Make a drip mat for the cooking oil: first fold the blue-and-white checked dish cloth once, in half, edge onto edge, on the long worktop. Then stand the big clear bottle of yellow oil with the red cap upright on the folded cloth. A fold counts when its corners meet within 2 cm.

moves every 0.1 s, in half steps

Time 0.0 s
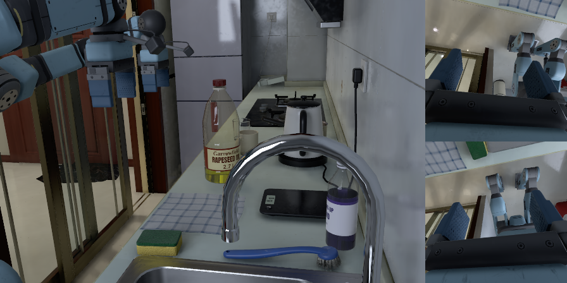C516 R450533445500600500479500402094e416502352 L455542546500600500479500402094e386517615

hold
L500510500
L500526500500500500496
L500548498
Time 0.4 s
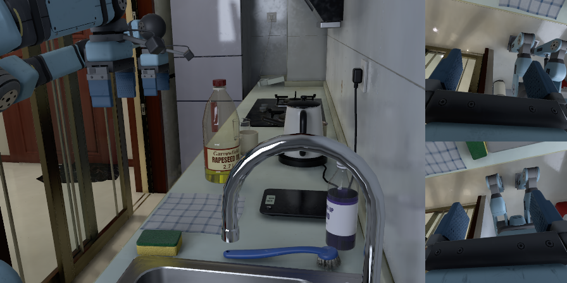C516 R450533445500600500479500402094e416502352 L455546546500600500479500402094e385518615

L502570498500502500493
L502588498e497532506
L501600496500502500489e499532504
L501608496e499528504
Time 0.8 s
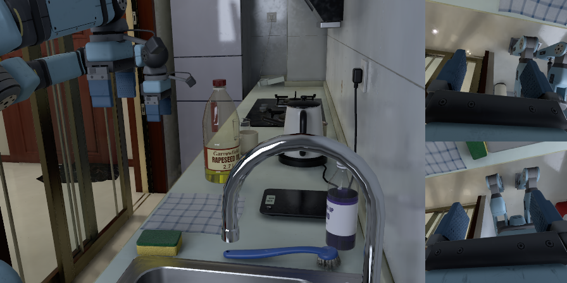C516 R450533445500600500479500402094e416502352 L456567545500600500477500403083e385524616

L503608496
L502598498
L500584498498502500497
L500566498
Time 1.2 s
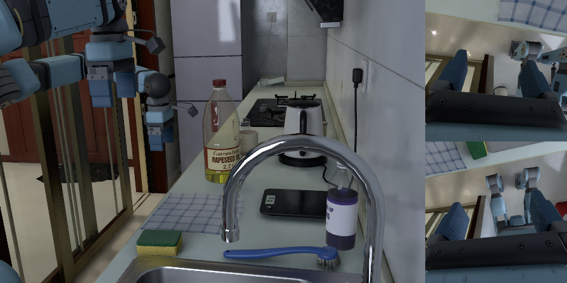C516 R450533445500600500479500402094e416502352 L456588545499600500477500403080e386527615

L500546498
L500526498
L500510500
hold
